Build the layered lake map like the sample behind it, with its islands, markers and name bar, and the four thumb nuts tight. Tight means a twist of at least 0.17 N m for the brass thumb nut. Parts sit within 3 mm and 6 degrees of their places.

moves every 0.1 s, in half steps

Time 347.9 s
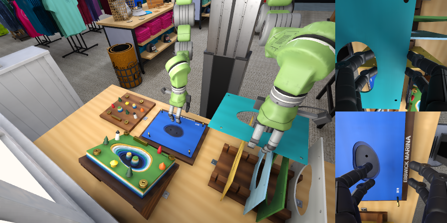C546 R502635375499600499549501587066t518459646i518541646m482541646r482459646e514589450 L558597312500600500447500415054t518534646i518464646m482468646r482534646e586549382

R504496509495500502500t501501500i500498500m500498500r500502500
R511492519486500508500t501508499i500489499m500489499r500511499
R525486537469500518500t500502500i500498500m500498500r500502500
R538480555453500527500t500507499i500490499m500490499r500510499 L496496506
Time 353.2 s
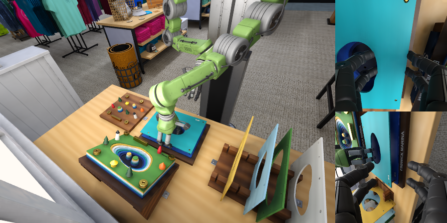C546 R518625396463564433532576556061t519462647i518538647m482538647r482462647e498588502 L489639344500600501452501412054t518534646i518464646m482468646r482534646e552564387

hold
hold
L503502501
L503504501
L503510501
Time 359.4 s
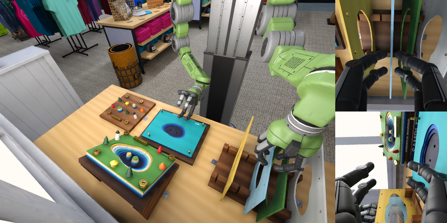C546 R506625370451500413500600500061t519462647i518539647m482538647r482461647e511593490 L562604298500600501584500446014t518515646i518485647m482486646r482515646e585558369

L499518503t500496500i500505499m500504500r500495500
L500510504i500505499
Li500505500m500504500
Lt500496500i500504500m500504500r500495500
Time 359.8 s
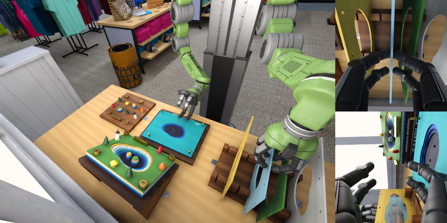C546 R506625370451500413500600500061t519462647i518539647m482538647r482461647e511593490 L562606298500600500584500446005t518511646i518490646m482489646r482510646e585560370

L501498502i500504500m500504500r500495500
Lt500496500i500505500m500504500r500495500
Lt501500500i500501499m500501499r500499499
Lt500493496i500512494m500512494r500487493
L499498503t500484492i500524487m500524487r500476486
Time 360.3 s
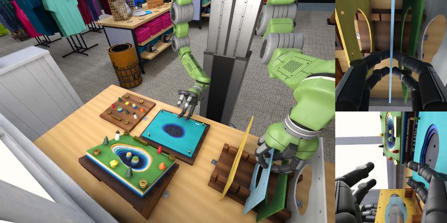C546 R506625370451500413500600500061t519462647i518539647m482538647r482461647e511593490 L562606298500600500584500446001t518508646i518492646m482492646r482508646e585560370

L499492503t500479488i500530481m500530481r500469480
L501474502i500529482m500529482r500470481
L501448502r500470482
L496412495t500481489m500528483
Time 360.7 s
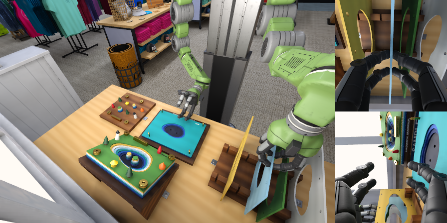C546 R506625370451500413500600500061t519462647i518539647m482538647r482461647e511593490 L562601298500600500584500446000t518507645i518493646m482493645r482507646e585557369

Re498500501 L488376483r500471482e488406473
Re498500501 L483356472e485370465
Re498500501 L480354470e482366460
L480364470
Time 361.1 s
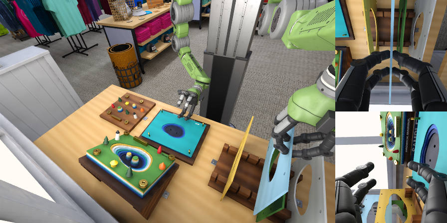C546 R506625370451500413500600500061t519462647i518539647m482538647r482461647e511593490 L559573292500600500584500446000t518507645i518493646m482493645r482507646e582533362

L479382472
L471414489500510500500
L455454516498524501500e477470502
L427486543498544501500e466500522
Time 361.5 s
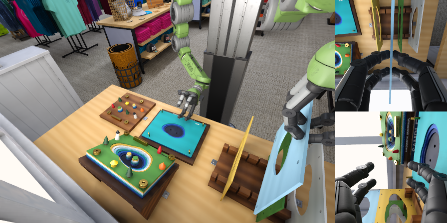C546 R506625370451500413500600500061t519462647i518539647m482538647r482461647e511593491 L553555289500600500580500440000t518507645i518493646m482493645r482507646e578518358

L396498566500564500500e451506533
L374498580500578500500e443504539
L366500584500582500500e437502537
R499500503 L365500584500584500500e435500536
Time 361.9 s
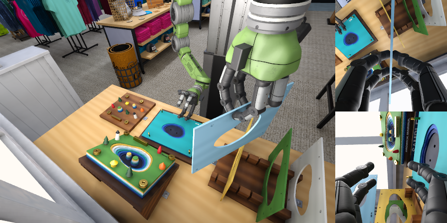C546 R506625370451500413500600500061t519462647i518539647m482538647r482461647e511594491 L528555304500600500538500407000t518507645i518493646m482493645r482507646e566519366

L366500584500584500500e431498533
L370508593500584500500e433504536
L377522607501582502500
L401546623501570502500
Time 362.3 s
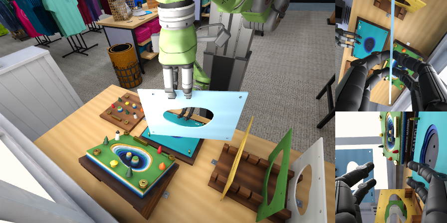C546 R505625370451500413500600500061t519462647i518539647m482538647r482461647e511594491 L499558324501600500476500403000t518507645i518493646m482493645r482507646e552520375

L436568631501552502500
L471582627501532502500
L501588616501514502500
L518580595501504502500
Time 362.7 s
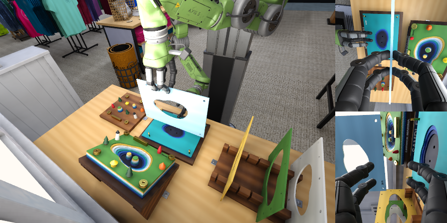C546 R505625371451500413500600500061t519462647i518539647m482538647r482461647e511594491 L490574351500600499451499413000t518507645i518493646m482493645r482507646e553535390

L522566574e533552544
L515542544e521526528
L507520521e507512510
Le498504501
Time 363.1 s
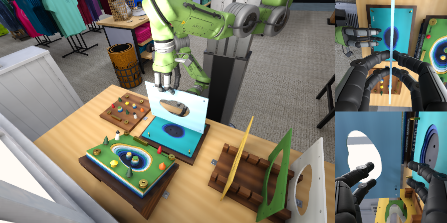C546 R506625370451500413500600500061t519462647i518539647m482538647r482461647e511594491 L493585361500600500451499413000t518507645i518493646m482493645r482507646e558544397

hold
hold
hold
hold
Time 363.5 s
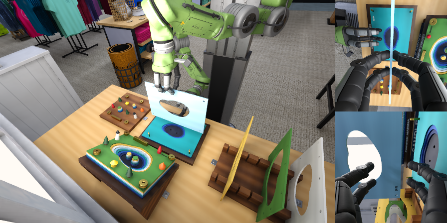C546 R505625370451500413500600500061t519462647i518539647m482538647r482461647e511594491 L493585361500600500451500413000t518507645i518493646m482493645r482507646e558544397

hold
hold
L503498501
hold
hold
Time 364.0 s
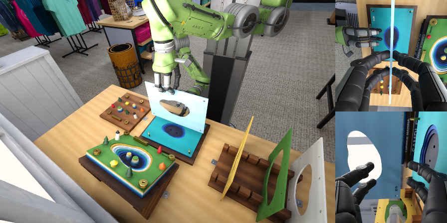C546 R505625370451500413500600500061t519462647i518539647m482538647r482461647e511594491 L493585361500600500451500413000t518507645i518493646m482493645r482507646e558544397

R494498492e504516500
R487500482
R480498470499500503500
R476496460
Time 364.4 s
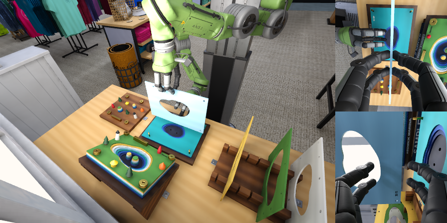C546 R502625365451499413499600500061t519462647i518539647m482538647r482461647e513596489 L493584361500600500451500413000t518507645i518493646m482493645r482507646e558544397

R477500464 L504500500
R484500474
R493500484
R497498493
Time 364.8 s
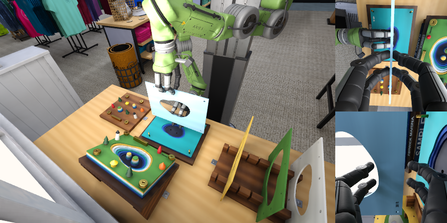C546 R499625360451499413499600500061t519462647i518539647m482538647r482461647e515597485 L494585361500600500451500413000t518507645i518493646m482493645r482507646e558544397

hold
hold
Rt500503500i500497500m500497500r500503500
Rt500509500i500491500m500492500r500508500
Rt500505500i500496500m500496500r500505500
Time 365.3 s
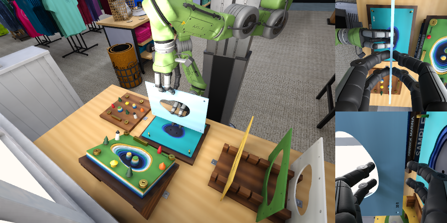C546 R498625360451499413499600500055t519465647i518536647m482536647r482464647e515597485 L494585361500600500451500413000t518507645i518493646m482493645r482507646e558544397

Rt500507499i500490498m500489498r500511498 Li501529482m501528483r501472483
Rt500514496i500480494m500480494r500520494
Rt500523493i500468489m500468489r500531489
Rt500523492i500469489m500469489r500532489
Rt500522493m500469490
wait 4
R503500501
hold
hold
Lt500485492i501523487m501522488r501478488
R503498501 Lt500495498i500508497m500508497r500492497
Lt500501500i500499500m500499500r500501500
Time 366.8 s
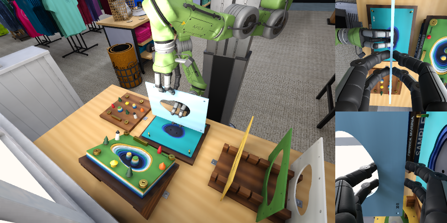C546 R499625360451499413499600500046t518469646i518531646m482531646r482469646e515597484 L494585361500600500451500413000t518508646i518492646m482492646r482508646e558544397

Lt500501500i500499500m500499500r500501500
Lt500501499i500499499m500499499r500501499
Lt500502499i500498499m500498499r500502499
Lt500504500i500497500m500497500r500503500
Lt500503500i500497500m500497500r500503500
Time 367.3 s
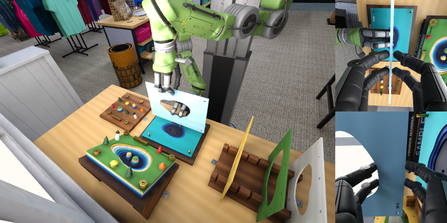C546 R499625360451499413499600500046t518469646i518531646m482531646r482469646e515597484 L494584361500600500451500413007t518512645i518489646m482489645r482511646e558544397

Li500497500r500503500
Lt500501501m500498501r500503501
L501496502t500502501i500498501m500498501
L501486502i500498501m500498501
L503476501r500501500
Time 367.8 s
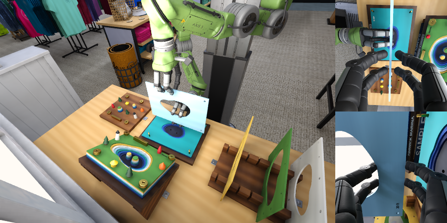C546 R499625360451499413499600500046t518469646i518531646m482531646r482469646e515597484 L493583361500600500451500413012t518514646i518486646m482486646r482514647e558543397

L506468499500498500500
R502500504502500499500 L513466494500494500500t500501500m500499500
R503500507511502495500 L536480473500484500500
R505498511523502488500 L563498450500472500500
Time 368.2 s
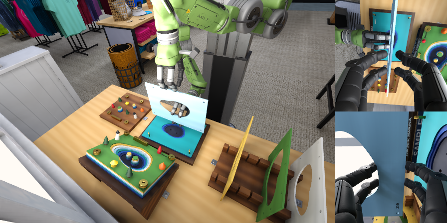C546 R499625360450506414502600505046t518469646i518531646m482531646r482469646e515597485 L498578357500600500458500409014t518515646i518485647m482485647r482515646e560540396

R505500515537502479500 L587512431500460500500
R506500519547500473500 L603516417500454500500
R507500521553500467500 L614518408501448497500
R508502523559500465500 L621518402499444498500
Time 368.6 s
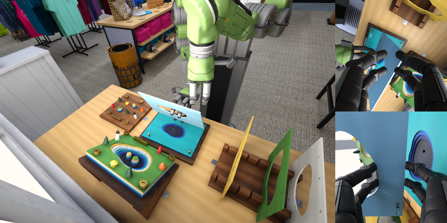C546 R499627365454544423522590538046t518469646i518531646m482531646r482469646e515596489 L520581339500600500493500400014t518515646i518485647m482485647r482515646e570543392

R508506523563498463500 L622518400499444498500
R508506523564498463500 L623520397499444498500
R507506521563500465500 L621520398499444498500
R507508521563500465500e504500441 L622518400499442498500e536508449
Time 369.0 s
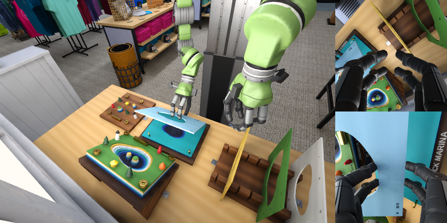C546 R501629370473583452541555573046t518469646i518531646m482531646r482469646e517596477 L546586317500600501534501406014t518515646i518485647m482485647r482515646e579547383

R505508522563500463500e495490386 L622518400499442498500e537498444
R503506521565502464500e494498424 L622518400497444499500e538500437
R503508516554502469500 L620518401497444499500
R500512511544502476500 L616516402497444499500
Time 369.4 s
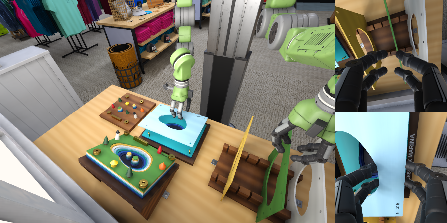C546 R503632375495599490549511587046t518469646i518531646m482531646r482469646e515593457 L572590295500600501570501428014t518515646i518485647m482485647r482515646e587547370

R499516507528502485500 L601514418497452499500
R499518507 L577512437497464499500
R499518507504500500500 L545518464497478499500
R499516507 L518526487497490499500
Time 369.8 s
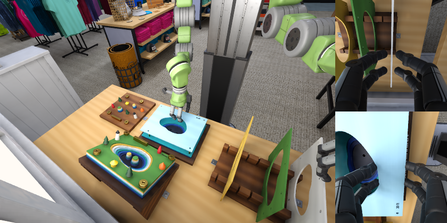C546 R503636376500600500549501587046t518469646i518531646m482531646r482469646e514592451 L587595283500600501584501446014t518515646i518485647m482485647r482515646e594547358

R498510505 L503522501
L497510503
R498500501 L496504502
L498500501
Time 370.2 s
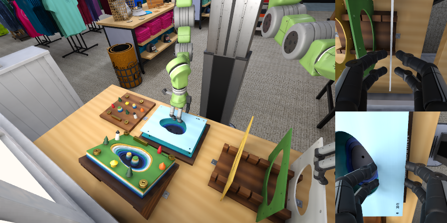C546 R503637376499600499549501587046t518469646i518531646m482531646r482469646e514592451 L587597283500600500585500447014t518515646i518485647m482485647r482515646e594550358

hold
hold
hold
hold
Ri499470490m499469490r499530490 L498496505
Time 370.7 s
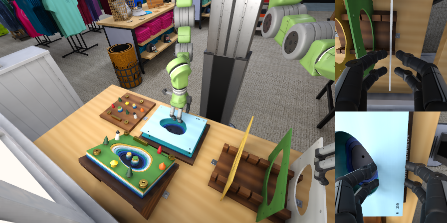C546 R503637376499600499549501587046t518469646i518531646m482531646r482469646e514592451 L587597282500600500585500447014t518515646i518485647m482485647r482515646e594550358

R497498503 L496496506
Ri499470490m499469490r499530490 L496496506
Ri499470490m499469490r499531490
R500498504i499470490m499469490r499531490
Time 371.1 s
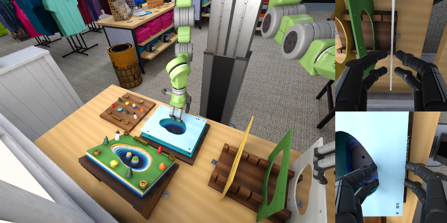C546 R503637376499600500549501587046t518469646i518531646m482531646r482469646e514592451 L586597283500600500585500447014t518515646i518485647m482485647r482515646e594550358

Ri499470490m499469490r499531490
Ri499470490m499469490r499531490 L500500504
R499500503i499470490m499469490r499531489 L500504504
Ri499470490m499469490r499531489 L499512503
